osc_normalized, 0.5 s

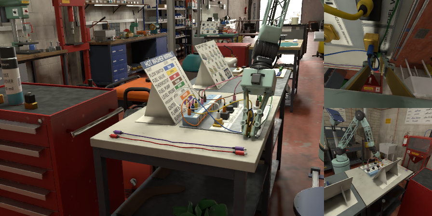R 709 -254 888, 60 10 -80, -17 99 0, 15. Base. Camera 1791 189 1315, -75 -59 -28, -61 79 -3

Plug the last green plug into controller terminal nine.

[0.000, 0.005, 0.000, -0.001, -0.006, 0.000, 0.91, 0.000, 0.000, 0.000]
